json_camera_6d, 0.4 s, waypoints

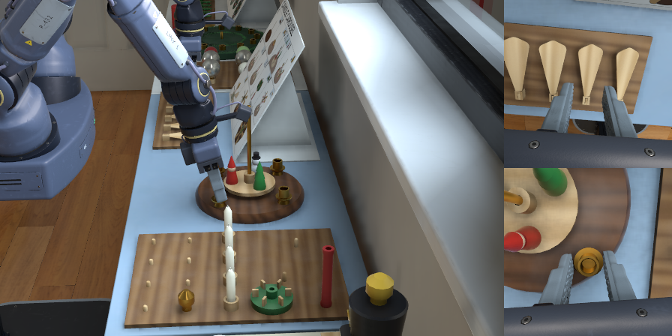R -62 43 1474, 25 85 46, 15 44 -89, 31. L -139 -198 1797, 1 90 44, 6 44 -89, 30. Base. Camera 743, -1 -90 -44
{"right": {"position": [-0.062, 0.043, 1.474], "rotation": [0.957, -0.289, 0.022, 0.153, 0.436, -0.887], "gripper": 0.031}, "left": {"position": [-0.139, -0.198, 1.797], "rotation": [0.998, -0.030, 0.047, 0.056, 0.443, -0.895], "gripper": 0.030}, "base": [0.000, 0.000, 0.000]}

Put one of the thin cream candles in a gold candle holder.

{"right": {"position": [-0.062, 0.040, 1.469], "rotation": [0.957, -0.288, 0.022, 0.152, 0.437, -0.887], "gripper": 0.038}, "left": {"position": [-0.139, -0.198, 1.797], "rotation": [0.998, -0.030, 0.047, 0.056, 0.444, -0.894], "gripper": 0.030}, "base": [0.000, 0.000, 0.000]}
